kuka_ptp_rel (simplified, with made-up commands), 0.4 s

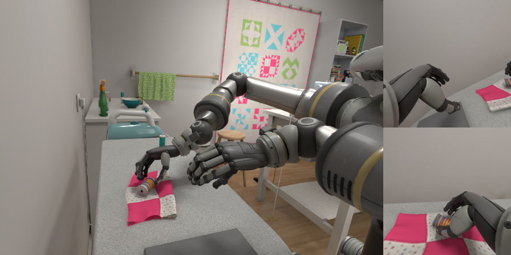R joints -35 121 43 110 -160 35 -40, 756 -254 921, 43 46 -78, 85 -49 18, 36, tips 13 15 104, 17 63 106, 3 63 106, -11 61 102, -24 58 92. L joints 115 26 -85 121 18 -85 101, 684 -52 1018, 51 -29 -81, -86 -7 -51, 52, tips 13 -7 105, 17 -71 106, 3 -72 105, -11 -72 103, -23 -74 92. Torso joints 140. Camera 851 287 1212, -35 -90 -25, -94 35 7

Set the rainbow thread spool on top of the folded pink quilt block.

R: PTP_REL {A1 17.76, A2 -8.08, A3 -7.38, A4 11.28, A5 12.36, A6 3.52, A7 -12.02}
R: GRIP(48.7)
R: SET_thumb({thumb_x 0.0, thumb_y -2.0, thumb_z -0.2})
R: SET_index({index_x 0.0, index_y 2.3, index_z -0.5})
R: SET_middle({middle_x 0.0, middle_y 3.8, middle_z -1.0})
R: SET_ring({ring_x 0.0, ring_y 4.7, ring_z 0.0})
R: SET_little({little_x 0.5, little_y 8.1, little_z 0.2})
L: PTP_REL {A1 -0.01, A2 -0.03, A3 -0.01, A4 -0.08, A5 0.00, A6 0.04, A7 -0.02}
L: GRIP(52.5)
